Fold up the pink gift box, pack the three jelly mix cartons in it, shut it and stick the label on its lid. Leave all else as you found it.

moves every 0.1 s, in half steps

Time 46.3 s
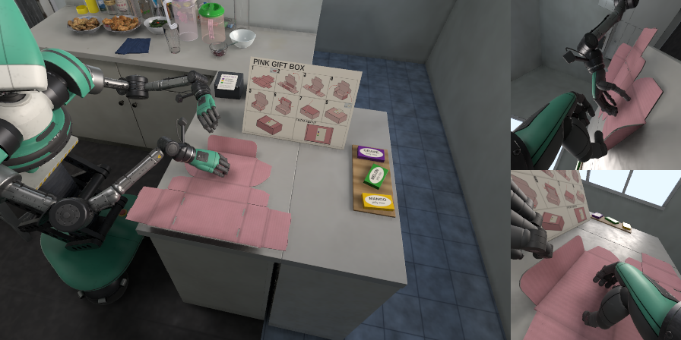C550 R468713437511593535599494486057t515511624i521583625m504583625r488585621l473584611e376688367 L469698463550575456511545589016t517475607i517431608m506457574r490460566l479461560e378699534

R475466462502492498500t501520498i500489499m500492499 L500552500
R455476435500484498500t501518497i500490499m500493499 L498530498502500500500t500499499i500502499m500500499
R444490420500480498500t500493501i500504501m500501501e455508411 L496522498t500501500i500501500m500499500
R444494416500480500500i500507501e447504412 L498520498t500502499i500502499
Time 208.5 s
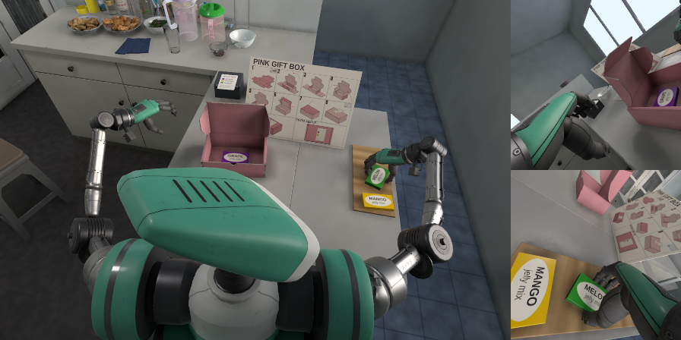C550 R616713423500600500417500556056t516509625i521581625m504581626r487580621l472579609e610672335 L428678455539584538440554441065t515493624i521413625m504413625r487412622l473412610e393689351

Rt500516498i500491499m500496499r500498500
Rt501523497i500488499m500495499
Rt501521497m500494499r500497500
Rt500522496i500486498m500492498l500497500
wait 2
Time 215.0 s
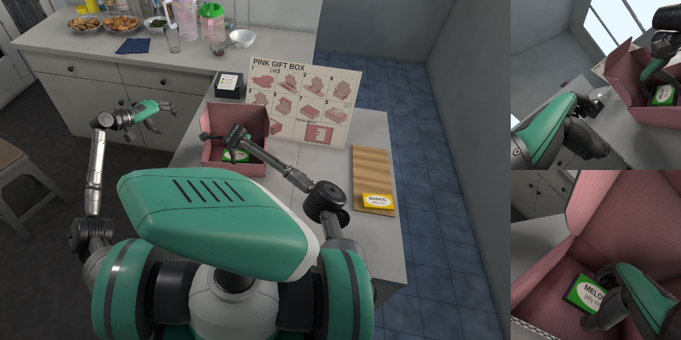C550 R486709445500600500506500600074t515502625i521591625m504591625r488591621l473590609e552675368 L428678455539584538440554441065t515493624i521413625m504413625r487412622l473412610e393689351

R499438492
R503420480
R505416462t500499500i500501500m500501500r500501500l499504498
R520438440
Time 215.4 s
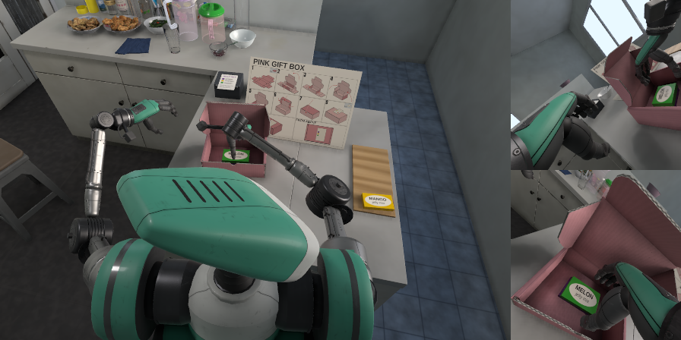C550 R487693440500600501506499600075t515502625i521592625m504592625r488592621l473590609e554670369 L428678455539584538440554441065t515493624i521413625m504413625r487412622l473412610e393689351

R539462427e562502491
R559482431
R574490446
R590498465
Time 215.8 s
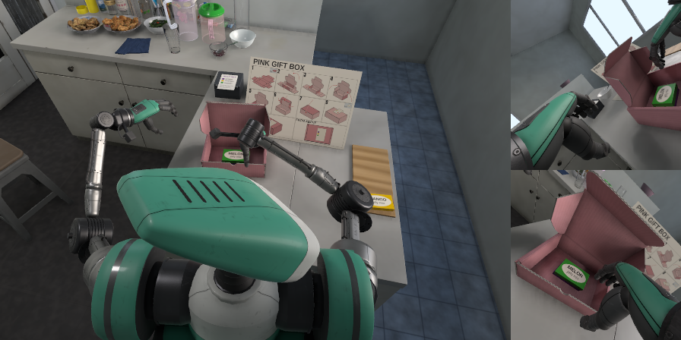C550 R500689427500600501506499600075t515501625i521592625m504592625r488592621l473590609e569672366 L428678455539584538440554441065t515493624i521413625m504413625r487412622l473412610e393689351

R601500480
R605502488
R608500490498502500500e581500456
R605500486
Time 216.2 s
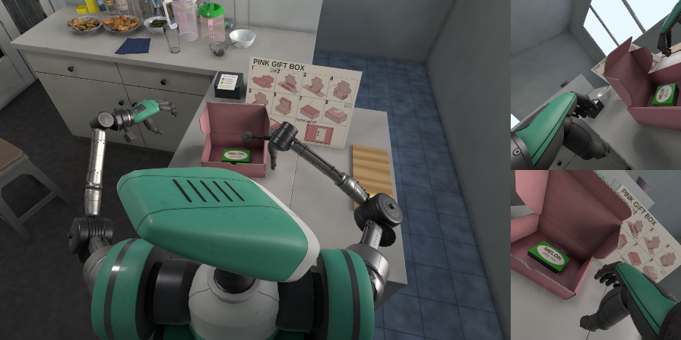C550 R523689424500600501507499600076t515501625i521592625m504592625r488592621l473590609e587674358 L428678455539584538440554441065t515493624i521413625m504413625r487412622l473412610e393689351

R603502480
R600504474
R600506470498502498500
R598508467
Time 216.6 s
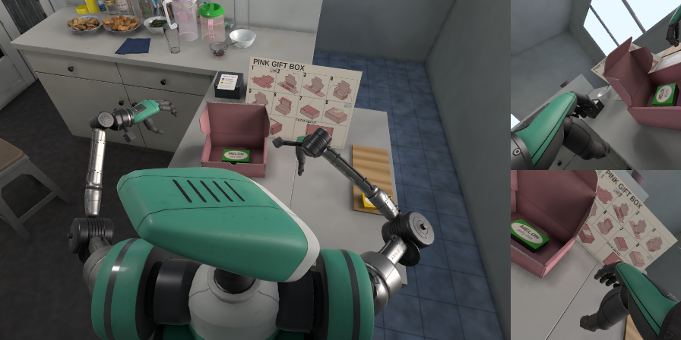C550 R545690419500600500507500600076t515501625i521592625m504592625r488592621l473590609e602674344 L428678455539584538440554441065t515493624i521413625m504413625r487412622l473412610e393689351

R598508465e566482417
R600506465
R600504465500502500500
R598506465
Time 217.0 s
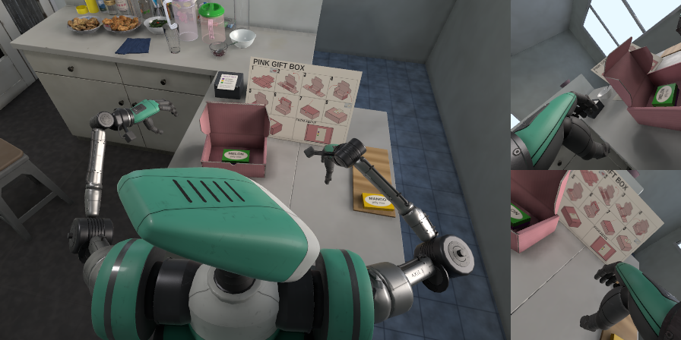C550 R566692411500600500508500600076t515501625i521592625m504592625r488592621l473590609e615669325 L428678455539584538440554441065t515493624i521413625m504413625r487412622l473412610e393689351

R598508465
R597508463500502500500
R597506463
R598504465
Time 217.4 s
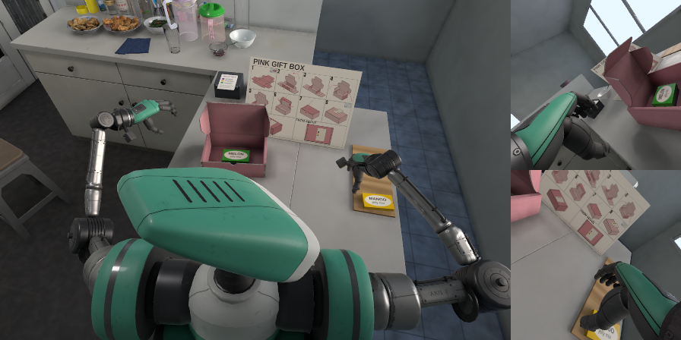C550 R587694403500600500509500600076t515501625i521592625m504592625r488592621l473590609e622657304 L428678455539584538440554441065t515493624i521413625m504413625r487412622l473412610e393689351

R598506465
R600508465500502500500
R594506467e490456445
R557502480
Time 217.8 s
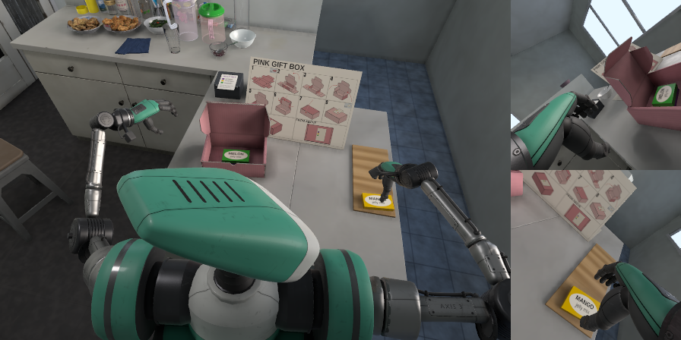C550 R607696396500600500510500600076t515501625i521592625m504592625r488592621l473590609e621644289 L428678455539584538440554441065t515493624i521413625m504413625r487412622l473412610e393689351

R519500493
hold
hold
R502530500500502500500
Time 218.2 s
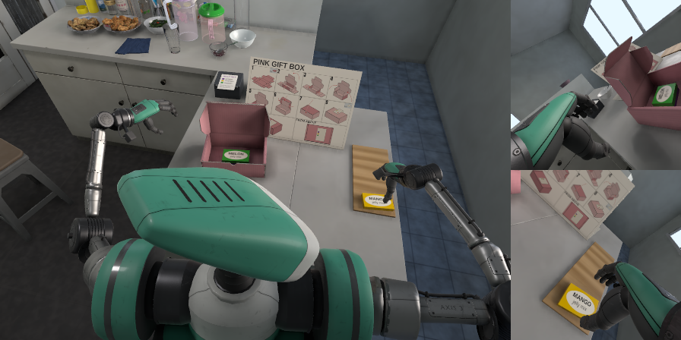C550 R608696396500600500510500600076t515501625i521592625m504592625r488592621l473590609e620644287 L428678455539584538440554441065t515493624i521413625m504413625r487412622l473412610e393689351

R506560498
R506566498500502500500
R504558498
R502546500
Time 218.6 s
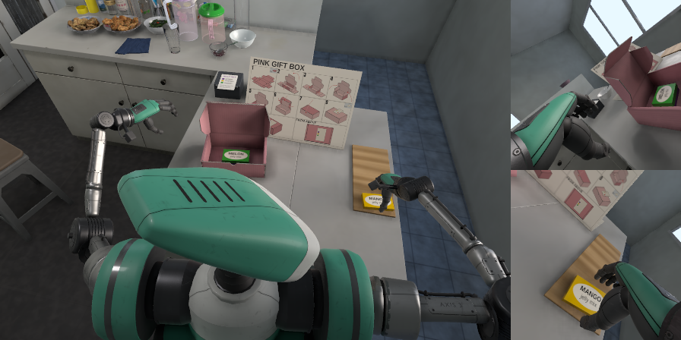C550 R609710395500600500511500599076t515501625i521592625m504592625r488592621l473590609e621644288 L428678455539584538440554441065t515493624i521413625m504413625r487412622l473412610e393689351

R500534500
R500518500
R500506498500502500500
hold
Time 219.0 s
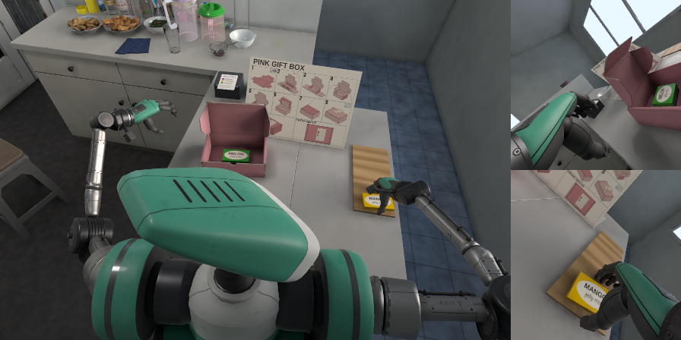C550 R609713395500600500512500599076t515501625i521592625m504592625r488592621l473590609e621645289 L428678455539584538440554441065t515493624i521413625m504413625r487412622l473412610e393689351

Rt500502500i500497500m500497500r500497500l499498500
Rt500508500i500492500m500492500r500491500l499492500
Rt500511500i500488500m500488500r500487500l499490500
Rt500511500i500488500m500488500r500488500
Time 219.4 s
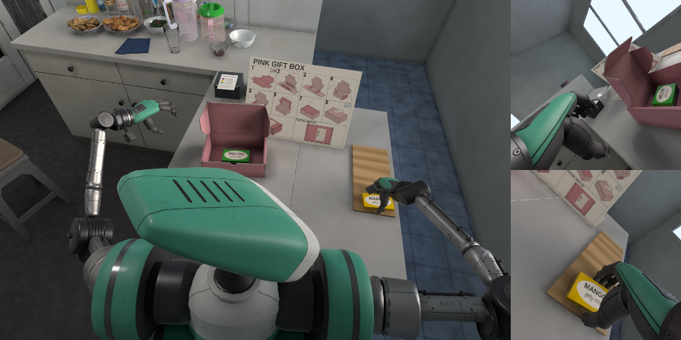C550 R609713395500600500512500599058t515510625i521582625m504583625r488582621l473580609e621645289 L428678455539584538440554441065t515493624i521413625m504413625r487412622l473412610e393689351

Rt500509500i500495500m500495500r500495500l500498499
Rt500499500i500500499m501500500r499500500l500499500
Rt500508499i500497499m500499499r500499500l500499500
Rt501516498i500492499m500496499
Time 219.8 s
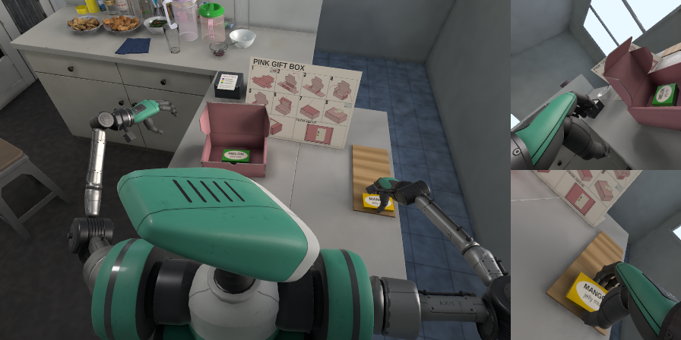C550 R609713395500600500512500599055t515511624i521581625m504581625r487580621l473578609e621645289 L428678455539584538440554441065t515493624i521413625m504413625r487412622l473412610e393689351

Rt501522497i500489500m500494499r500497500l500499500
Ri500489499m500494499r500497500
Rt500522497i500486499m500491499l500497500
hold
Rr501497500
hold
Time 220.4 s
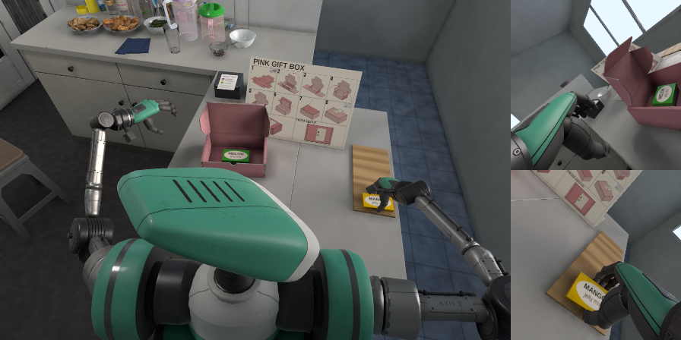C550 R609713395500600500512500599052t516512624i521579626m504579626r488580622l473575609e621645289 L428678455539584538440554441065t515493624i521413625m504413625r487412622l473412610e393689351

R500494500
R498472500
R492446503
R469434510
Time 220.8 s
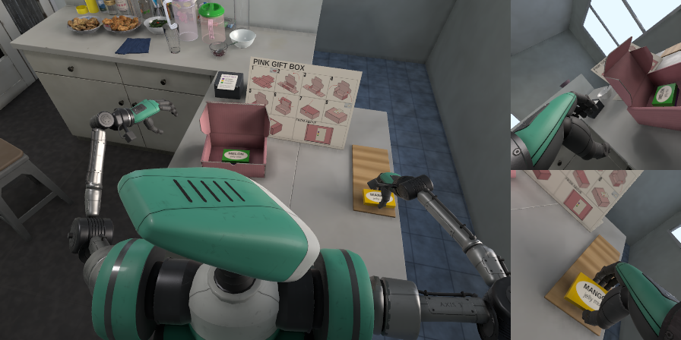C550 R608706396500600500512500599052t515512624i521579626m504579626r488579622l473575609e621644288 L428678455539584538440554441065t515493624i521413625m504413625r487412622l473412610e393689351

R443438520500498500500
R426450530
R418460534500498500500
R410476535
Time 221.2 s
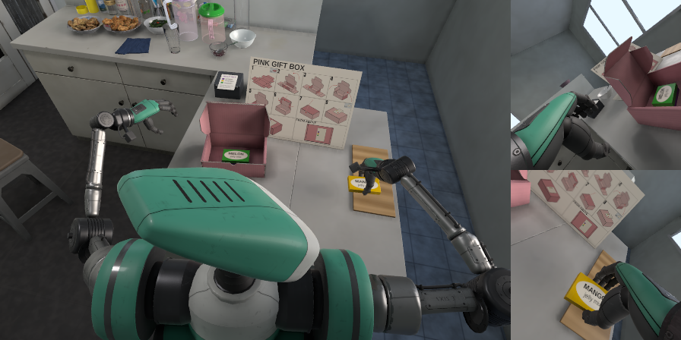C550 R592696402500600500511500599052t515512624i521579626m504579626r488579622l473575609e622651297 L428678455539584538440554441065t515493624i521413625m504413625r487412622l473412610e393689351

R406486535500498500500
R404492535e485566591
R404492537500498500500e475558594
R404492537e465550597
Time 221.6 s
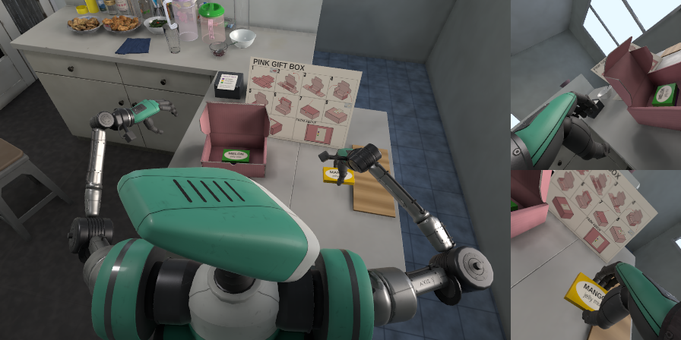C550 R571694410500600500510500600052t515512624i521579626m504579626r488579622l473575609e619666316 L428678455539584538440554441065t515493624i521413625m504413625r487412622l473412610e393689351

R404492537500498500500
R406494537
R406492537500498500500
R406494535
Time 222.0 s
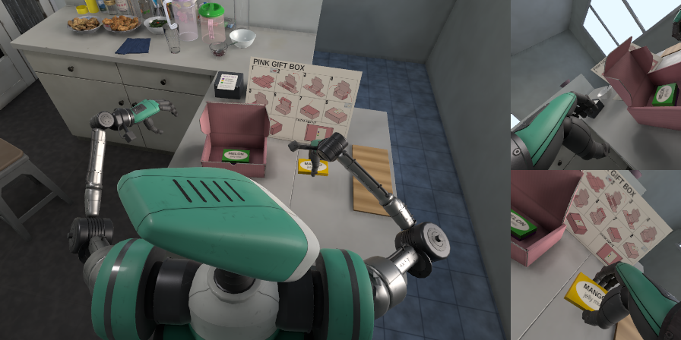C550 R551692418500600500509500600052t515512624i521579626m504579626r488579622l473575609e609674336 L428678455539584538440554441065t515493624i521413625m504413625r487412622l473412610e393689351

R404492535
R404492535500498500500e435502571
R404494533e435496565
R404494527502498500500
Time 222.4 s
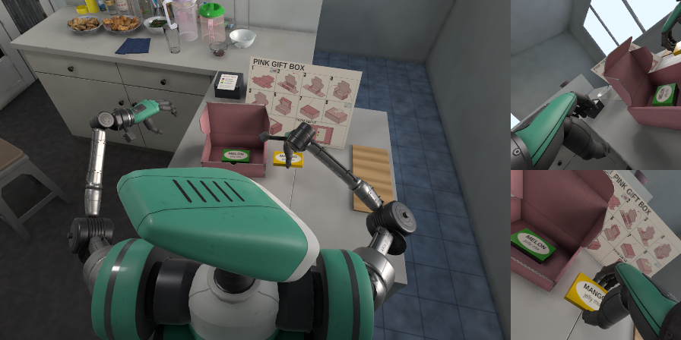C550 R530691426500600499507501600052t515512624i521579626m504579626r488579622l473575609e594675352 L428678455539584538440554441065t515493624i521413625m504413625r487412622l473412610e393689351

R403496521
R401496515
R399498512
R398498510500498502500
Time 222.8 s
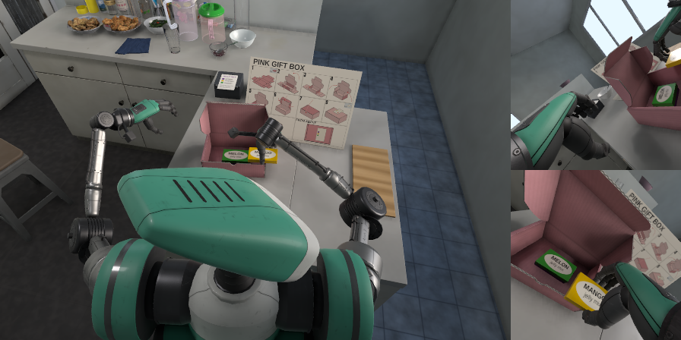C550 R508690429500600500507500600052t515512624i521579626m504579626r488579622l473575609e578674363 L428678455539584538440554441065t515493624i521413625m504413625r487412622l473412610e393689351

R403500511t499523496i499488498m501493498r500497499e424486530
R414506524502498500500e428482525
R425512542
R440522563
